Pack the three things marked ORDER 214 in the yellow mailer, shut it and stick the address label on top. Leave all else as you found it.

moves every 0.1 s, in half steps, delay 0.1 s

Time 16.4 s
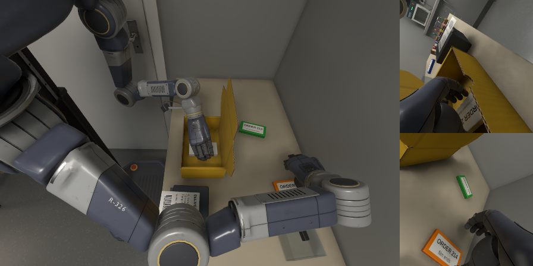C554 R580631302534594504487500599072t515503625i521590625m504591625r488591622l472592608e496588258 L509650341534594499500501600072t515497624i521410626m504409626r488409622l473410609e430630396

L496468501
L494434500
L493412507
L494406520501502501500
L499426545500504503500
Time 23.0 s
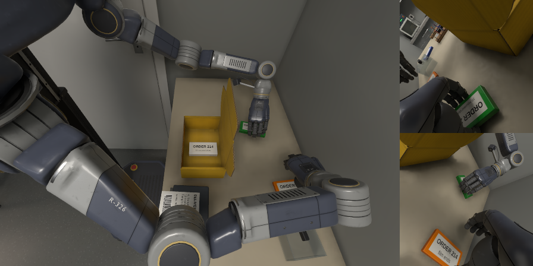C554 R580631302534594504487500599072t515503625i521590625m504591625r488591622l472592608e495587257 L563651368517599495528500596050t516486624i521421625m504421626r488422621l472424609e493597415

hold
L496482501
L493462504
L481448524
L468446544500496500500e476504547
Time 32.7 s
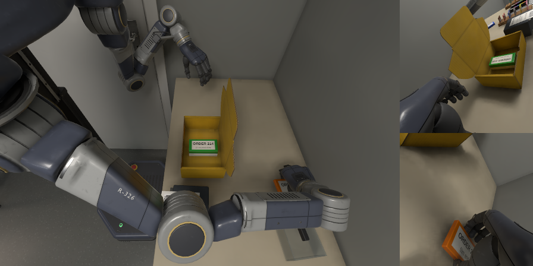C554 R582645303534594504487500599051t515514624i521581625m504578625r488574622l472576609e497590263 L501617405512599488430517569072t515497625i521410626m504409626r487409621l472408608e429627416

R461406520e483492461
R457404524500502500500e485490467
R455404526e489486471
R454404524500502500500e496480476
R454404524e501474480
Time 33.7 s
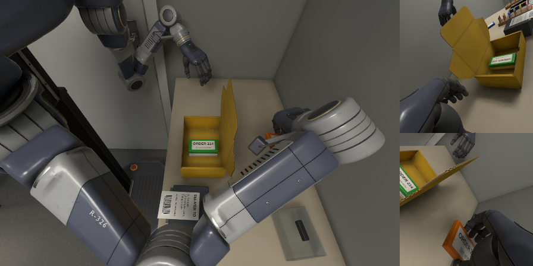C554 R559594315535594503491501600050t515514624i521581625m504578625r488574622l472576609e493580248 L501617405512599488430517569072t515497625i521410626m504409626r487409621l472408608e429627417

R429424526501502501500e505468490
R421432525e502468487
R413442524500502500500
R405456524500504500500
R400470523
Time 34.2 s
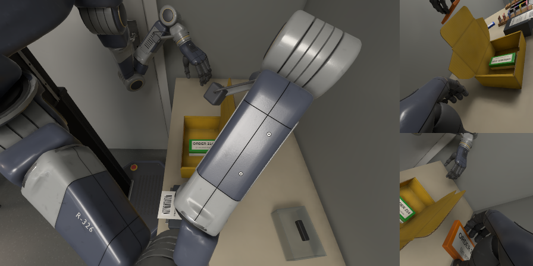C554 R539574322535594502493500600050t515514624i521581625m504578625r488574622l472576609e494572245 L501617405512599488430517569072t515497625i521410626m504409626r487409621l472408608e429627417

R398486520500502500500
R395500520500502500500e492496488
R399518521500502503500e493502493
R406538523500502503500e493514496
R421560525501504501500
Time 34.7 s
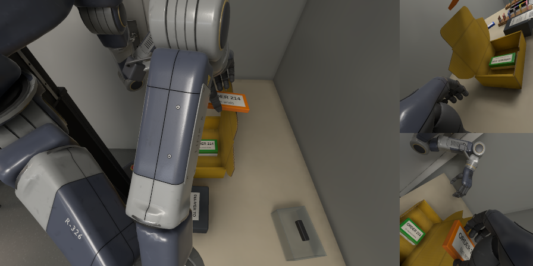C554 R511572328535594501495500600050t515514624i521581625m504578625r488574622l472576609e492571242 L501617405513599488430517569072t515497625i521410626m504409626r487409621l472408608e429627417

R443578524
R464592523500502500500
R482600522
R495602521e459570500
R505600520e453564497
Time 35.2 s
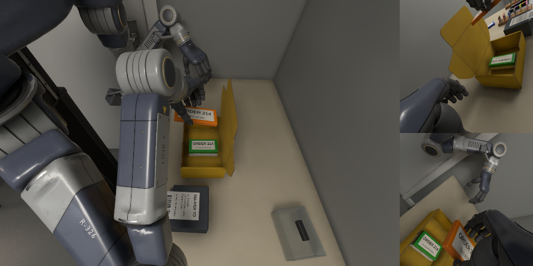C554 R498595335535594500498500600050t515514624i521581625m504578625r488574622l472576609e487585243 L501617405512599488430517569072t515497625i521410626m504409626r488409621l472408608e429627417

R515600519500502500500e452560499
R519600518e450556500
R519590515e458544502
R515572510501500499500e467530501
R510546507e479518501
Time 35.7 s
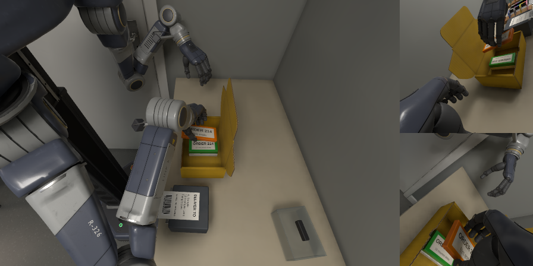C554 R502622340534594500499501600050t515514624i521581625m504578625r488574622l472576609e475600243 L501617405513599488430517569072t515497625i521410626m504409626r487409621l472408608e429627417

R504518502
hold
hold
hold
hold
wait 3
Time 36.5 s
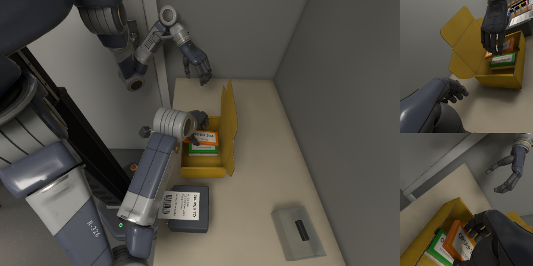C554 R503628341535594501499500600050t515514624i521581625m504578625r488574622l472576609e472603243 L501617405513599488430517569072t515497625i521410626m504409626r487409621l472408608e429627417

R504516502
R508534503500502500500
R507546502
R503548500
R499536499
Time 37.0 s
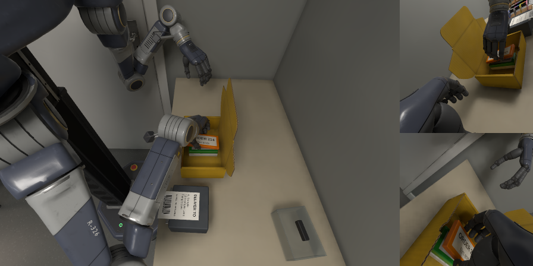C554 R505636342534594500500500600050t515514624i521581625m504578625r488574622l472576609e469605244 L501617405513599488430517569072t515497625i521410626m504409626r487409621l472408608e429627417

R499520499500500500500
R499510499
hold
hold
Rt501513498i499491499m501498500 L502500482500492503500t500497500i500503500m500504500r500504500l501504501
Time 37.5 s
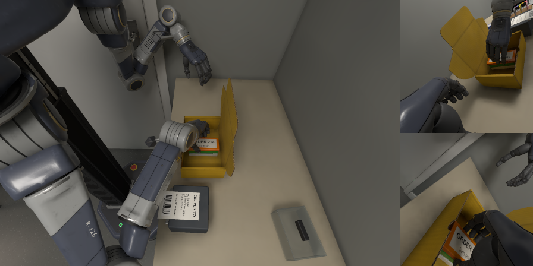C554 R505641341535594500500500600051t515514624i521581625m503578625r488574622l472576609e466606243 L501617405513599488430517569072t515497625i521410626m504409626r487409621l472408608e429627417

Rt500504500i500497500m500499500 L504500460503482506500t500496500m500505500r500505500l501505501
Rt500499500i500501500m500501500r500501500l500501500 L506498442504474507500t500496500i500504500r500505500l501505501
Rt500498500i500502500m500502500r500503500l500503500 L508498429505468509500t500496500i500504500m500504500r500504500
R497492500t500497500i500503500m500504500r500504500l500504500 L508498424505464509500t500496500i500504500l500501500e512504486
R497480500t500496500i500504500m500505500r500505500l500505500 L508498424504464510500t500498500i500501500m500501500e521498510
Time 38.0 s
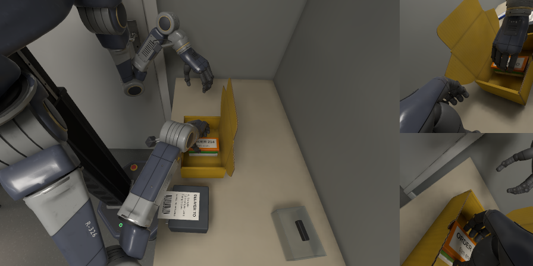C554 R505640341534594500500500600054t515512624i521584625m504579625r488576622l472578609e466606243 L503617392507600494415510552062t515492625i521415626m504415626r488415621l473414610e431628410

R496450501504504502500t500491500i500509500m500510501r500514500l501510500 L508498427504464510500t500492500i500503500m500503500e544492532
R493426501510508502500i500505500l501509500 L508500429505466509500t500498500i500501500m500501500e571482554
R493434498518514502500 L507500441504470507500t500492499i500504499m500503499e583474553
R496456496525520501500t500498500l500504499 L507498455501476504500t500503500i500499500m500499500e576476530
R496470496530522499500 L501496475t500503500m500499500
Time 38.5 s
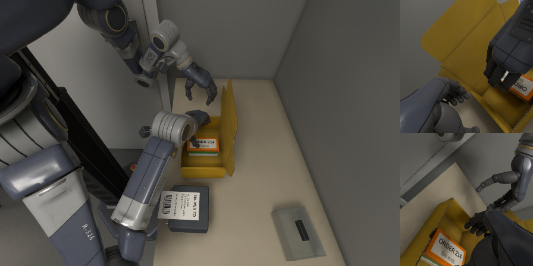C554 R504626341533594507508489599072t515503624i521590626m503590626r488590622l473589609e467606243 L505617374500600500403500524052t515485624i521419625m504418625r488416621l473414609e446625420

R494474497530522499500 L497498491500496500500
R496476498528522501500
R499480499528522501500
R500482497528522501500
R497482497528520501500
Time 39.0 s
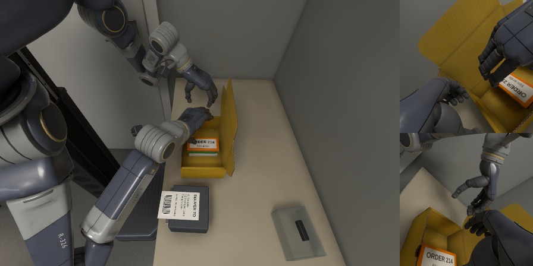C554 R504620341537589526529463588072t515503624i521590626m503590626r488591622l473591608e447613242 L505617371500600500402500521058t515489624i521417626m504417626r488416621l473414609e451623421

R496486498523516501500
R497490500517512500500
R499494501508506500500
R500498500503502500500
hold
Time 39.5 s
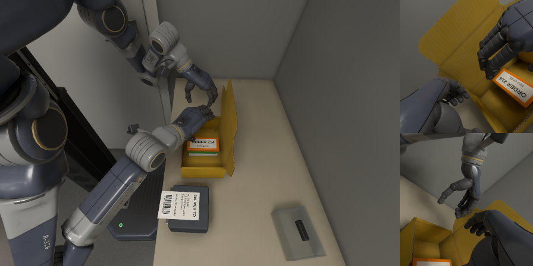C554 R504617341540585535538450577072t515503624i521590626m503590626r488591622l473591608e434614243 L505617371500600500402500521058t515489624i521417626m504417626r488416621l473414609e451623421

R497500500
hold
R499500499
R501500499 L501498499 B499500500
R503500500 L504500499 B498500500
R503498500 L504500499 B496501500
R504498499 L504498499 B496501500
